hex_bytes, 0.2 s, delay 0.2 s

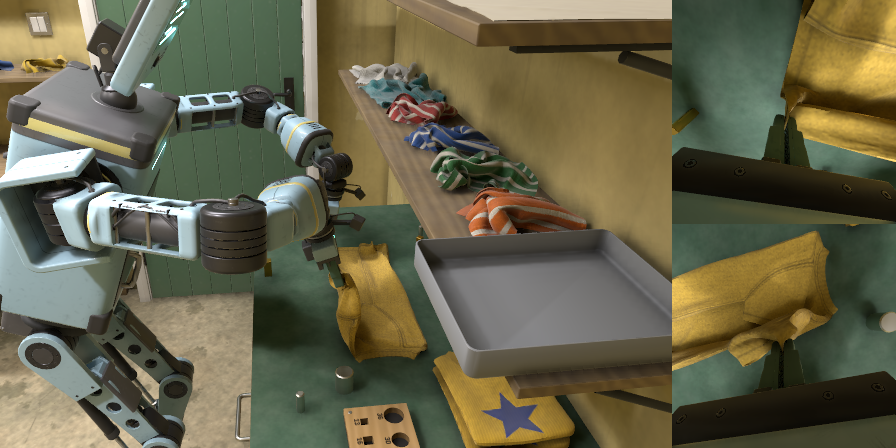R 5 661 984, 30 95 4, 11 0 -99, 2. L -35 747 1341, -16 99 -1, 4 0 -100, 2. Base. Camera 1600, 0 47 88, 100 0 0

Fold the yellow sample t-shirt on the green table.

8FD7FD8D67FF8867FEFFC85C8008047F97D2803FAF800800800
